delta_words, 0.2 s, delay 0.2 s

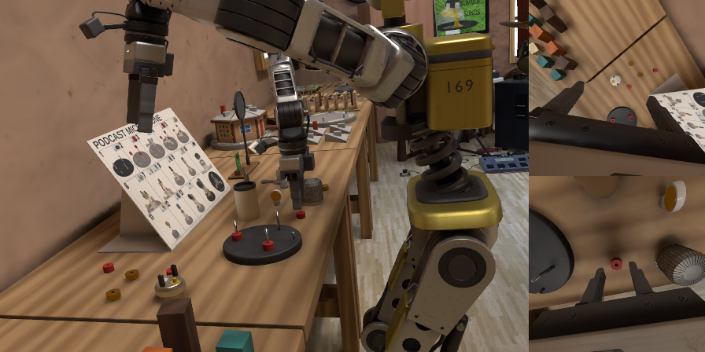R 32 392 1102, 0 100 0, 26 0 97, 42. L -220 108 783, -25 96 -11, -39 0 92, 110. Base. Camera 1256, -4 28 96, 99 13 0

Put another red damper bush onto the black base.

R left 1 down 27 near 1 tipaway 0 L right 0 B500500500
